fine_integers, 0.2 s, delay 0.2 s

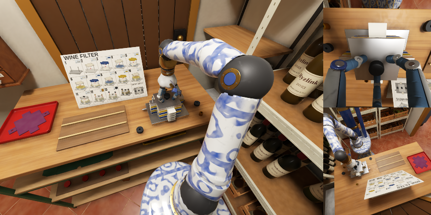R 497 -35 116, 0 0 -100, 46 89 0, 50, tips 0 -35 146, 28 16 146, -28 16 146. Base. Camera 16 129 593, 65 -18 -74, -27 -96 0
49723,-3539,11586,-7457,-30515,41,4973,0,-3467,14609,2776,1579,14571,-2780,1581,14574,0,0,0

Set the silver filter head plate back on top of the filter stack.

49694,-3578,15489,-7456,-30510,43,3853,0,-2669,14397,1793,1058,14182,-1768,1012,14183,1,-19,-1
